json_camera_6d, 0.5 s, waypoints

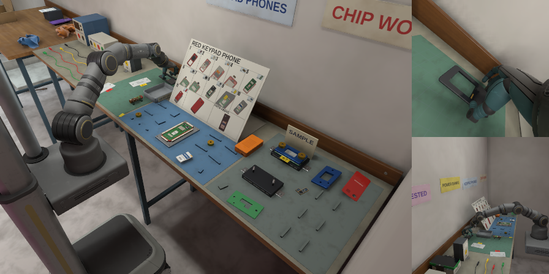R -188 -312 1471, -8 72 69, 76 -40 51, 33, tips 13 8 93, 13 71 93, 5 36 63. Base. Camera 704, 1 -78 -63
{"arm": {"position": [-0.188, -0.312, 1.471], "rotation": [-0.644, -0.564, 0.517, 0.761, -0.405, 0.507], "gripper": 0.033, "thumb": [0.013, 0.008, 0.093], "index": [0.013, 0.071, 0.093], "middle": [0.005, 0.036, 0.063]}, "base": [0.000, 0.000, 0.000]}

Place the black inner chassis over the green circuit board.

{"arm": {"position": [-0.190, -0.302, 1.481], "rotation": [-0.641, -0.567, 0.518, 0.764, -0.403, 0.504], "gripper": 0.033, "thumb": [0.013, 0.008, 0.093], "index": [0.013, 0.071, 0.093], "middle": [0.005, 0.036, 0.063]}, "base": [0.000, 0.000, 0.000]}
